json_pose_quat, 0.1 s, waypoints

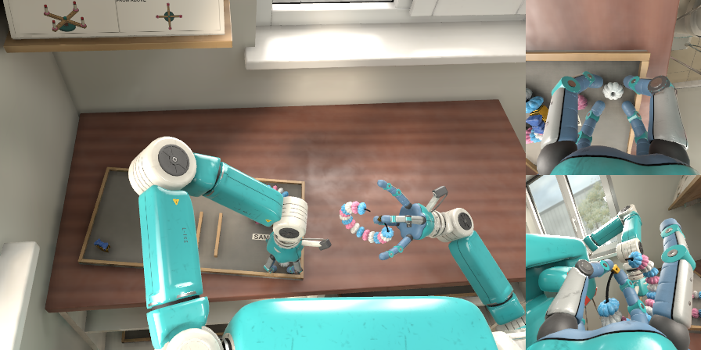R 343 -104 224, -16 89 42, 38 45 -81, 6, tips 0 -9 123, 76 0 122, 0 10 123, -76 0 122. L 345 90 21, 1 0 -100, -77 -63 -1, 39, tips 0 27 123, 27 0 123, 0 -26 123, -26 0 122. Base. Camera -138 196 1080, 57 -5 -82, -3 -100 4
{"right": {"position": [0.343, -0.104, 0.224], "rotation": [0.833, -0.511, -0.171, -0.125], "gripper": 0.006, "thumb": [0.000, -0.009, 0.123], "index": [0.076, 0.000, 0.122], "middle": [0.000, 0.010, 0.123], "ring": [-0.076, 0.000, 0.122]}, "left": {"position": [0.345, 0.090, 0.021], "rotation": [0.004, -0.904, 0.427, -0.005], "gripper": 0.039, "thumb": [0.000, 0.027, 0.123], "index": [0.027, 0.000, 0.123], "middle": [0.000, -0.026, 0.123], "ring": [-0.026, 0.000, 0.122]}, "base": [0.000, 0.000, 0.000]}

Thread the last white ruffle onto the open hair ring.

{"right": {"rotation": [0.831, -0.514, -0.171, -0.123], "gripper": 0.000, "thumb": [0.000, -0.003, 0.119], "index": [0.075, 0.000, 0.122], "middle": [0.000, 0.001, 0.118], "ring": [-0.075, 0.000, 0.122]}, "left": {"position": [0.345, 0.086, 0.019], "rotation": [-0.001, -0.905, 0.426, -0.007], "gripper": 0.022, "thumb": [0.000, 0.016, 0.123], "index": [0.016, 0.000, 0.123], "middle": [0.000, -0.015, 0.123], "ring": [-0.017, 0.000, 0.122]}}
